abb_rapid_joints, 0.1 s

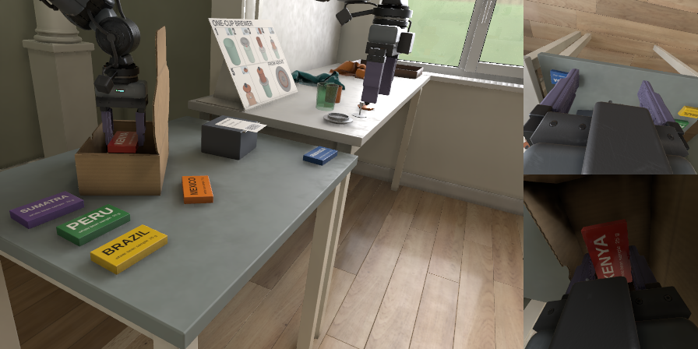R joints -38 8 -82 76 58 -45 -96, -177 12 78, 0 0 -100, 78 62 0, 54. L joints -26 0 0 122 -4 -96 3, 279 240 222, 0 0 -100, 0 -100 0, 94. Torso joints 629. Base. Camera 453 -542 357, -43 81 -39, 87 50 8
T_ROB_R: MoveAbsJ [-38.2,8.2,-82.3,75.5,57.6,-44.8,-95.7], vmax, fine, tool0;
T_ROB_R: g_MoveTo 54.3;
T_ROB_L: MoveAbsJ [-26.5,-0.4,0.0,122.3,-3.5,-95.8,3.4], vmax, fine, tool0;
T_ROB_L: g_MoveTo 94.0;
Set_torso [629.3];
Set_base [0.0,0.0,0.0];

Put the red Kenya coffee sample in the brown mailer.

T_ROB_R: MoveAbsJ [-36.5,5.7,-78.8,66.8,48.7,-41.2,-88.9], vmax, fine, tool0;
T_ROB_R: g_MoveTo 48.3;
Set_base [0.0,0.1,0.0];
